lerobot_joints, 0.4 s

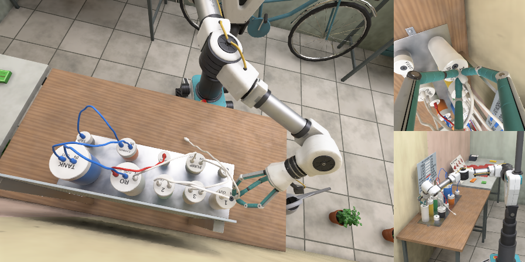R joints 89 2 -100 53 63 -98 114, 775 -125 208, 21 -55 -81, 39 -71 58, 8, tips 0 -9 197, 10 5 197, -11 5 198. Torso joints 368. Base. Camera 808 -358 909, -36 17 -92, 13 98 13
{"j1.pos": 88.8, "j2.pos": 2.0, "j3.pos": -100.2, "j4.pos": 52.6, "j5.pos": 62.6, "j6.pos": -98.2, "j7.pos": 113.8, "grip.pos": 5, "thumb_x.pos": 0.0, "thumb_y.pos": -8.5, "thumb_z.pos": 196.7, "index_x.pos": 10.4, "index_y.pos": 5.2, "index_z.pos": 197.5, "middle_x.pos": -10.7, "middle_y.pos": 4.6, "middle_z.pos": 197.6, "t1.pos": 367.8, "forward.pos": 0.0, "left.pos": 0.0, "turn_left.pos": 0.0}

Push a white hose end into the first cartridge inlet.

{"j1.pos": 88.2, "j2.pos": 2.1, "j3.pos": -100.4, "j4.pos": 52.2, "j5.pos": 62.0, "j6.pos": -97.4, "j7.pos": 113.6, "grip.pos": 3, "thumb_x.pos": 0.0, "thumb_y.pos": -7.2, "thumb_z.pos": 196.3, "index_x.pos": -9.1, "index_y.pos": -0.2, "index_z.pos": 189.6, "middle_x.pos": 10.4, "middle_y.pos": 1.7, "middle_z.pos": 189.6, "t1.pos": 367.8, "forward.pos": 0.1, "left.pos": -0.1, "turn_left.pos": 0.0}
